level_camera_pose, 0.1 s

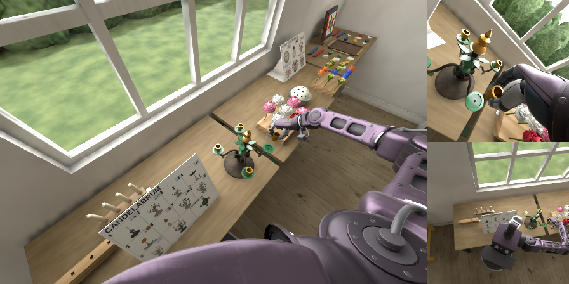R 284 552 419, 0 100 0, -72 0 70, 23, tips 12 21 104, 20 56 105, 5 56 105, -8 36 47, -18 35 43. Base. Camera 831, 0 82 57, 100 0 0
R571638355500600500428500570023t500500500i500500500m500500500r500500500l500500500 B500500500

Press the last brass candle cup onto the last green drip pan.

R570647354501600500426501567008t501511498i499495499m500495498r500499500l501499501
